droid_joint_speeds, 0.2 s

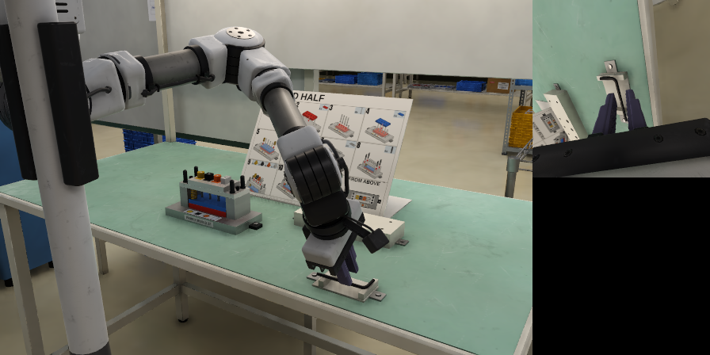R joints 19 99 110 124 116 88 -46, 436 -403 56, 48 -10 -87, -86 15 -49, 15. Torso joints 662. Base. Camera -283 -599 452, 86 41 -30, 42 -91 -2

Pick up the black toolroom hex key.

[-0.02, -0.06, 0.16, -0.10, 0.17, -0.11, 0.10, 0.86, 0.000, 0.000, 0.000, 0.00]
